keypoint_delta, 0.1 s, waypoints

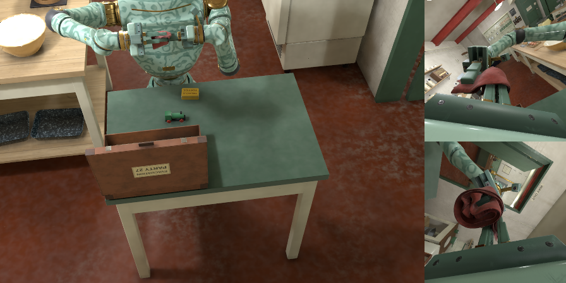R -190 1024 1335, 99 0 12, -7 -79 61, 9. L -206 1055 1367, -99 1 -12, -7 77 64, 4. Base. Camera 1542, -1 77 64, 100 2 0

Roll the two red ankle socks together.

R500504500501510491499490507 L500499501501495500500502506 B500500500
